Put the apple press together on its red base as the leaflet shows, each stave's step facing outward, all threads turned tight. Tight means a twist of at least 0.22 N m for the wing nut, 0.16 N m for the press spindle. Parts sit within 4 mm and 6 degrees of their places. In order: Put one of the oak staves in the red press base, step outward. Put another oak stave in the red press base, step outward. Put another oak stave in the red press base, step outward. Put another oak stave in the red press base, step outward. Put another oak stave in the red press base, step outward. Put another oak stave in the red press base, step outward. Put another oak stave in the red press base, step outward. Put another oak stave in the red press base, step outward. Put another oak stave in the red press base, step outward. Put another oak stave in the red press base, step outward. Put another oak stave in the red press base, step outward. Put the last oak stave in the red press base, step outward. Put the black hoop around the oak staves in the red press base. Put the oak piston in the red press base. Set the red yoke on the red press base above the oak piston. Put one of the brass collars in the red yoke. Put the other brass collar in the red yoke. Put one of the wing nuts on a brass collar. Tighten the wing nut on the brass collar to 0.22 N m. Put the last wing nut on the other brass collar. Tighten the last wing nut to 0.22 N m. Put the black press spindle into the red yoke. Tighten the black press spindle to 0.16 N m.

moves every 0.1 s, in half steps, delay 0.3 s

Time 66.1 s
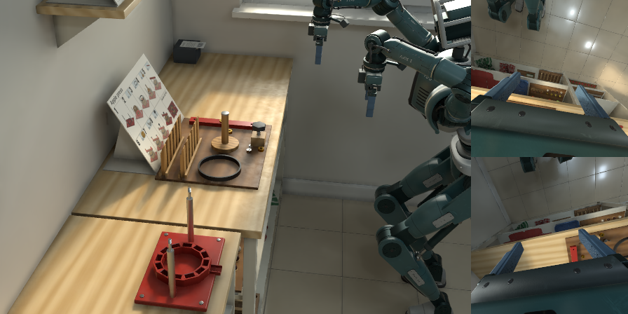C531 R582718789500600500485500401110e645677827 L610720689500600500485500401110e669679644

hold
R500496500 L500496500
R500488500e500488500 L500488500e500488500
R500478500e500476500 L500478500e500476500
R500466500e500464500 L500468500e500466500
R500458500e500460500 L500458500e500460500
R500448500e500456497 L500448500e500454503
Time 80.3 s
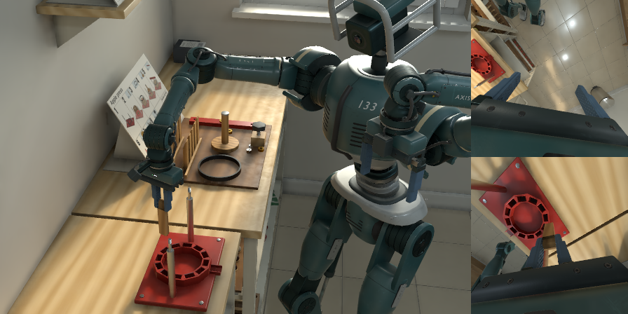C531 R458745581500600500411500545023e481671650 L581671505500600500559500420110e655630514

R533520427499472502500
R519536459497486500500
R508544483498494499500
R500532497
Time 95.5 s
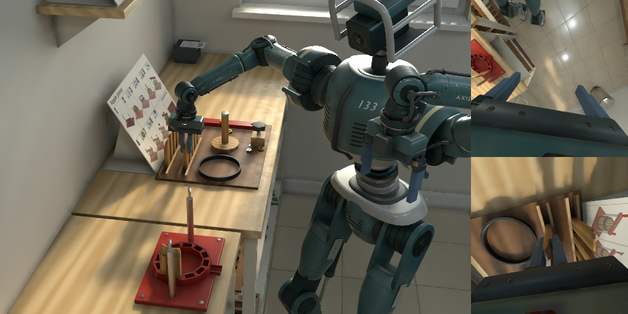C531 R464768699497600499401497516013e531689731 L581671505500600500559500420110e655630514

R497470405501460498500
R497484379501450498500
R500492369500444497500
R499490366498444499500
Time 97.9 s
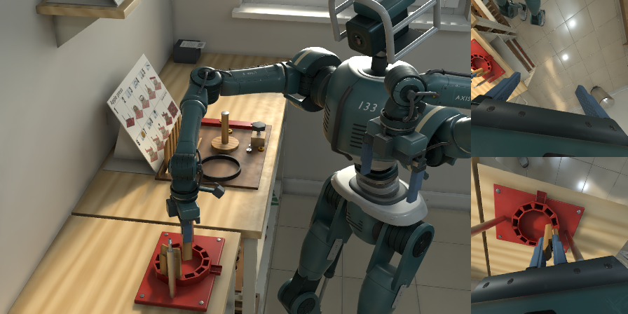C531 R475752559500600501535501406013e485678630 L581671505500600500559500420110e654630514

hold
hold
hold
hold
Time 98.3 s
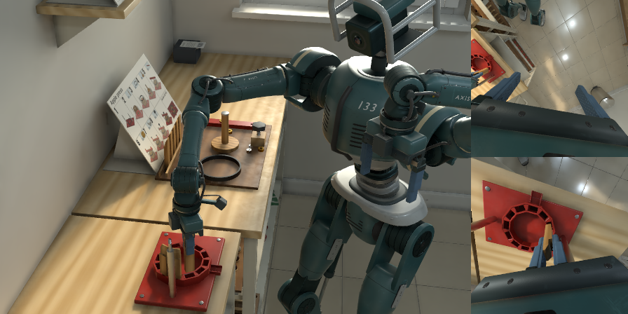C531 R476757558500600501536501407013e486681629 L581671505500600500559500420110e654630514

hold
R498510499498498499500
R496520499497498498500
R497528500497498498500
R500530500
R501530498
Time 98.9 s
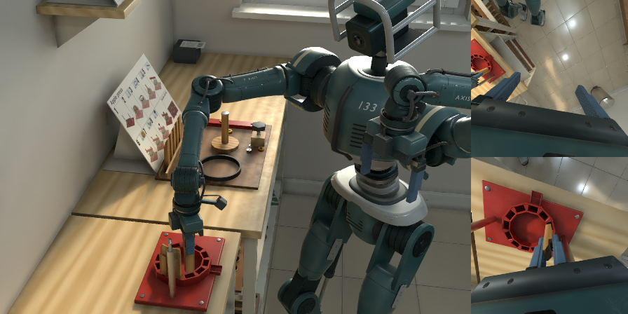C531 R476759558500600500537500407013e486682629 L581671505500600500559500420110e654630514

R500530500
R500522500
R500510500500500500515e502500494
R500504500
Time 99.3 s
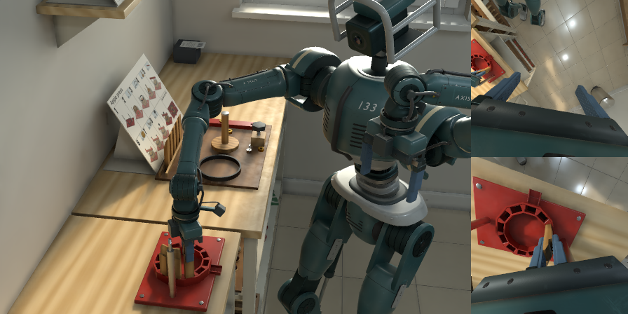C531 R475765558501600499537498407013e486686628 L581671505500600500559500420110e654630514

hold
hold
hold
hold
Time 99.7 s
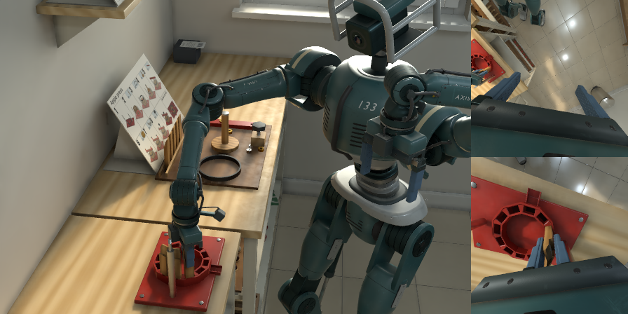C531 R475767558501600499537499407028e486686628 L581671505500600500559500420110e655630514

R500470500
R499442502
R495422506500504500500
R495420519501508498500
R488436546500520500500
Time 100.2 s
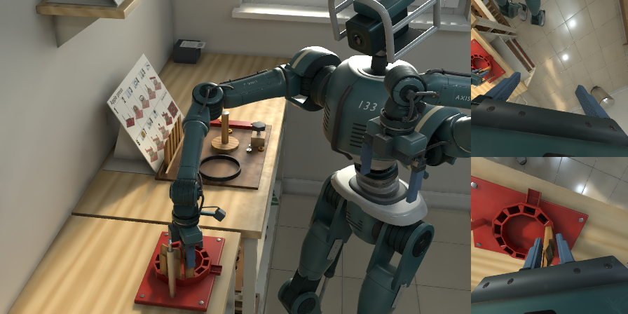C531 R475763558501600499537498407028e486683629 L581671505500600500559500420110e654630514

R476462577500532500500
R466484607501544498500
R464492623501552498500e485478612
R462496629502556501500
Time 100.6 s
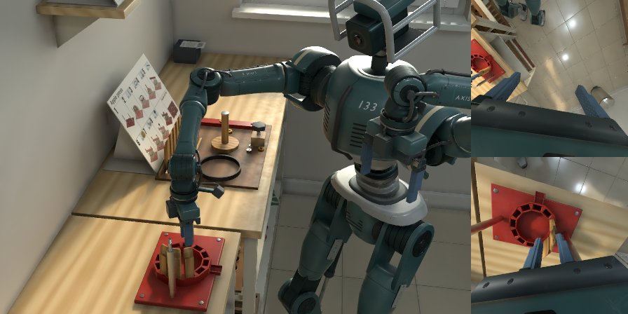C531 R473749565501600499527498404028e482675640 L581671505500600500559500420110e655630514

R463498628502554501500
R462498629501554498500
R462498629501556498500
R462498629501554498500
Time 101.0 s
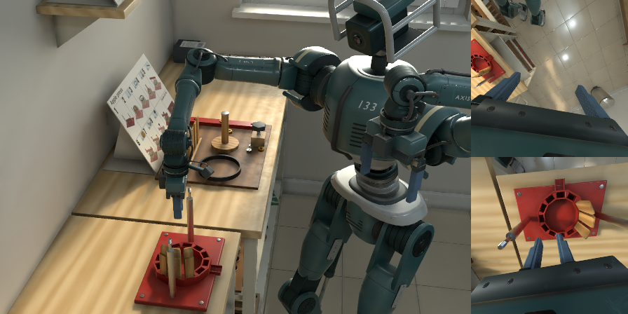C531 R466747591500600498489498401028e481671665 L581671505500600500559500420110e655630514

R462498629502554501500e535504602
R462496629502554501500e540506593
R463496628501554498500e544508587
R462498629501556498500
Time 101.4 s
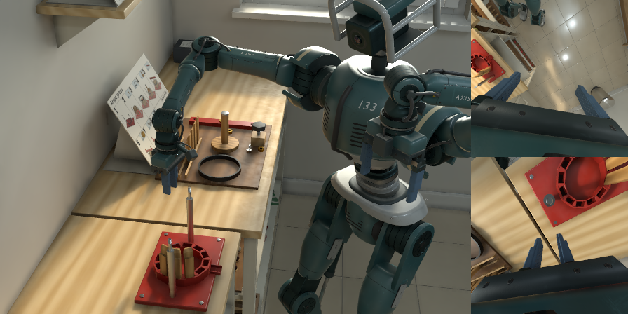C531 R458747618500600498451499413028e486673689 L581671505500600500559500420110e655630514

R462498629503556500500
R464498629503554500500
R466496630502554501500
R478496631502556501500
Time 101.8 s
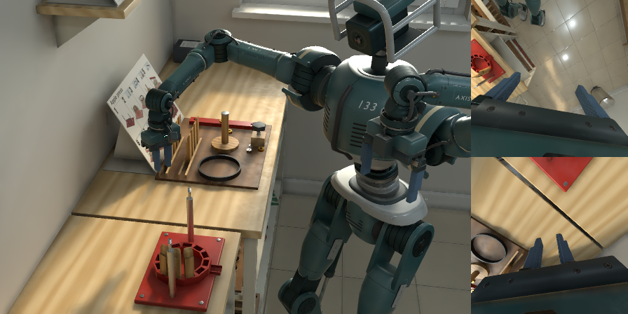C531 R450746646500600499420499440028e496676706 L581671505500600500559500420110e655630514

R491498634500556500500
R505498632500554500500
R516500628503552500500
R518510605503544500500
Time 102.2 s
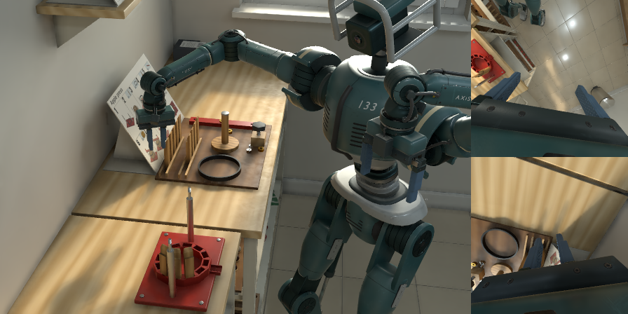C531 R444745674500600499403500476028e507680718 L581671505500600500559500420110e655630514

R514526577501532498500e535520520
R508540542500518500500
R502544517
R502530504
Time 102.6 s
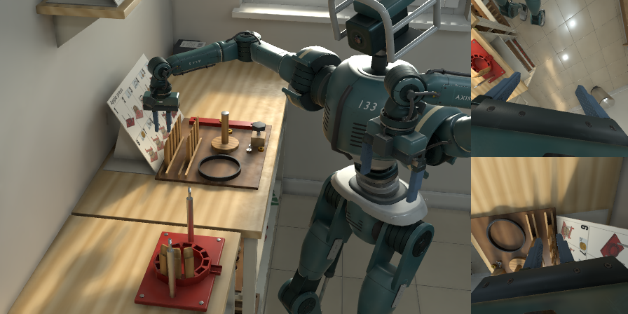C531 R447747698500600500401500511028e518685725 L581671505500600500559500420110e655630514

R500512500
R500502500500500500500
R500500500
hold
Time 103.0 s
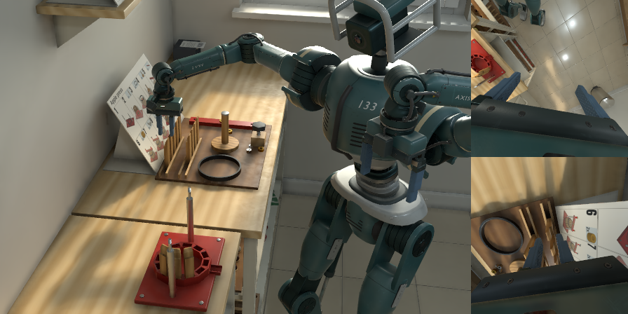C531 R448754702500600500401500516028e518685725 L581671505500600500559500420110e655630514

hold
R498518499500500503500
R498536499499498504500
R500548500499498504500
R499550502
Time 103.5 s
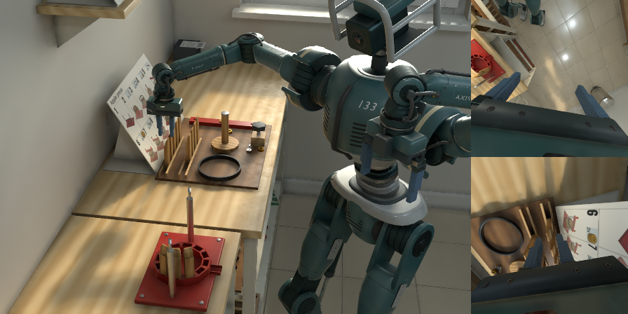C531 R448754702500600499401500516028e518685725 L581671505500600500559500420110e655630514

R502546501
R500536500500500500472
R500522500
R500510500
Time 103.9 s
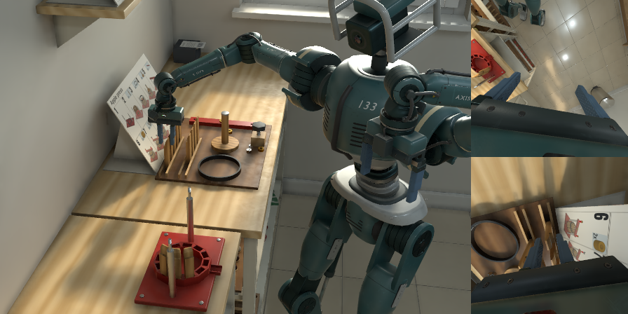C531 R448764702497600499401498516028e516684724 L581671505500600500559500420110e655630514

R500504500
hold
hold
hold
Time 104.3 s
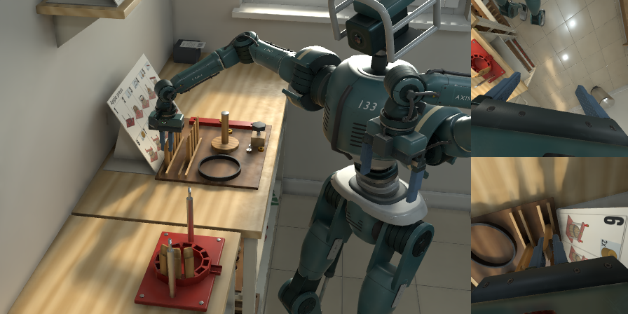C531 R448768702498600499401498516013e515684723 L581671505500600500559500420110e655630514

hold
R501476498
R500452493
R501442476500498500500
R503450450500494500500
R504468415500490500500
